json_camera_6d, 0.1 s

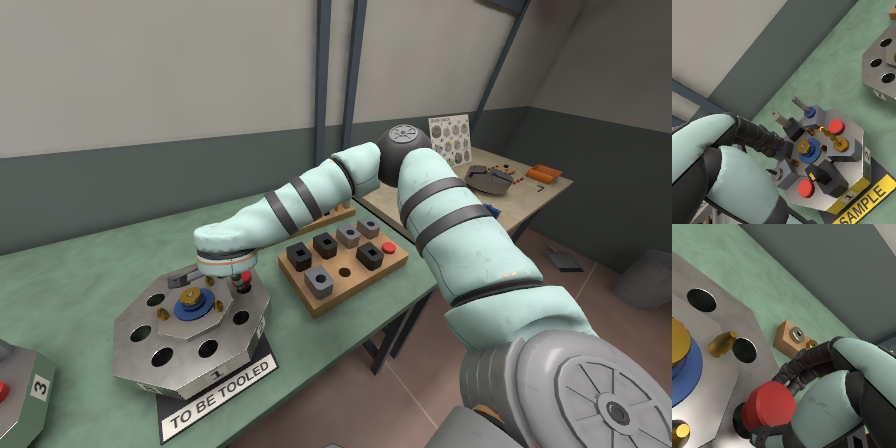R -208 114 490, -8 79 61, -31 -60 74, 35, tips 13 16 104, 20 64 105, 5 64 105. L -398 176 -10, -8 79 61, 58 54 -62, 81, tips 13 10 103, 18 -89 104, 3 -90 105. Base. Head -36 31. Camera 1367, 8 -79 -61
{"right": {"position": [-0.208, 0.114, 0.490], "rotation": [-0.947, 0.131, -0.294, -0.312, -0.600, 0.737], "gripper": 0.035, "thumb": [0.013, 0.016, 0.104], "index": [0.020, 0.064, 0.105], "middle": [0.005, 0.064, 0.105]}, "left": {"position": [-0.398, 0.176, -0.010], "rotation": [0.812, -0.301, 0.500, 0.578, 0.535, -0.616], "gripper": 0.081, "thumb": [0.013, 0.010, 0.103], "index": [0.018, -0.089, 0.104], "middle": [0.003, -0.090, 0.105]}, "base": [0.000, 0.000, 0.000], "head": [-0.623, 0.543]}

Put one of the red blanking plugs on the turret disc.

{"right": {"position": [-0.208, 0.118, 0.491], "rotation": [-0.947, 0.130, -0.294, -0.311, -0.600, 0.737], "gripper": 0.020, "thumb": [0.014, 0.036, 0.099], "index": [0.019, 0.053, 0.103], "middle": [0.005, 0.053, 0.102]}, "left": {"position": [-0.398, 0.176, -0.010], "rotation": [0.812, -0.301, 0.500, 0.578, 0.535, -0.616], "gripper": 0.081, "thumb": [0.013, 0.010, 0.103], "index": [0.018, -0.089, 0.104], "middle": [0.003, -0.090, 0.105]}, "base": [0.000, 0.000, 0.000], "head": [-0.623, 0.543]}
